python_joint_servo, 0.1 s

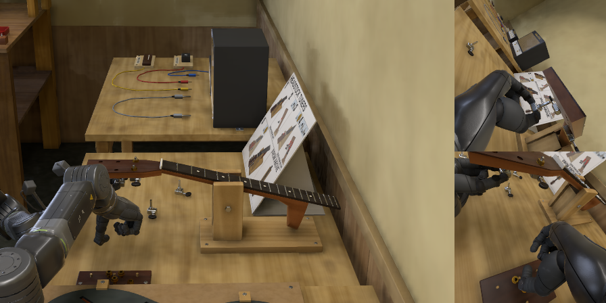R joints 98 58 -80 121 82 -61 36, 464 -133 94, -11 16 -98, 84 55 0, 14, tips 17 24 107, 18 65 108, 6 43 74, -10 40 66, -22 39 59. L joints 42 11 -69 114 109 102 -17, 496 52 135, 95 -19 25, -19 -98 0, 6, tips 16 -32 124, 16 -60 126, 7 -45 62, -10 -43 56, -22 -42 51. Torso joints 175. Base. Camera 295 -1468 865, 28 88 -39, 96 -30 2
right.servo_j([1.712, 1.010, -1.399, 2.110, 1.434, -1.064, 0.624])
right.gripper.move(0.014)
right.move_thumb(0.017, 0.024, 0.107)
right.move_index(0.018, 0.065, 0.108)
right.move_middle(0.006, 0.043, 0.074)
right.move_ring(-0.010, 0.040, 0.066)
right.move_little(-0.022, 0.039, 0.059)
left.servo_j([0.728, 0.191, -1.209, 1.998, 1.896, 1.772, -0.295])
left.gripper.move(0.006)
left.move_thumb(0.016, -0.032, 0.124)
left.move_index(0.016, -0.060, 0.126)
left.move_middle(0.007, -0.045, 0.062)
left.move_ring(-0.010, -0.043, 0.056)
left.move_little(-0.022, -0.042, 0.051)
torso.move(0.175)
base.move(0.000, 0.000, 0.000)

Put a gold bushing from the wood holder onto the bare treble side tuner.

right.servo_j([1.684, 1.026, -1.436, 2.072, 1.542, -1.004, 0.263])
right.gripper.move(0.012)
right.move_thumb(0.017, 0.026, 0.107)
right.move_index(0.017, 0.065, 0.108)
right.move_middle(0.006, 0.043, 0.075)
right.move_ring(-0.010, 0.040, 0.067)
right.move_little(-0.021, 0.038, 0.059)
left.servo_j([0.729, 0.191, -1.209, 1.998, 1.896, 1.772, -0.295])
left.gripper.move(0.000)
left.move_thumb(0.017, -0.041, 0.122)
left.move_index(0.017, -0.050, 0.123)
left.move_ring(-0.011, -0.043, 0.056)
left.move_little(-0.021, -0.041, 0.051)
